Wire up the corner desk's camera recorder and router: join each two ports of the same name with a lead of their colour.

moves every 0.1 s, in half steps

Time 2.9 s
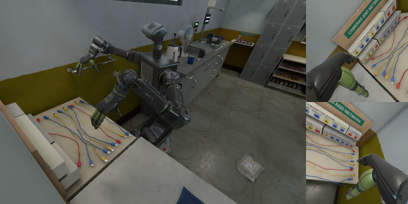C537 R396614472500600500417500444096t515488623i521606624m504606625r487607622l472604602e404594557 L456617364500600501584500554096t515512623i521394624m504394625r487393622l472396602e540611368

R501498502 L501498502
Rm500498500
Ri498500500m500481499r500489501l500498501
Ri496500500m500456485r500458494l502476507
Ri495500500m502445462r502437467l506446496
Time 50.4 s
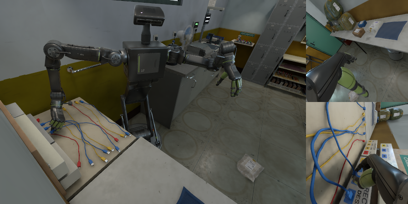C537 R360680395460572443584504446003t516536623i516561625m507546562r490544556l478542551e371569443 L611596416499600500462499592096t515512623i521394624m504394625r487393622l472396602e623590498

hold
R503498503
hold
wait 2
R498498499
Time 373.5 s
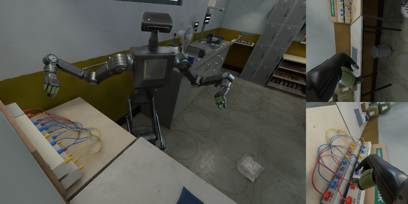C537 R353635425466584458576498435012t515528625i515566626m507544574r490540566l479539559e396635491 L634642436528573438591500541013t516472625i515434626m506456574r490459566l479461559e612642527

done
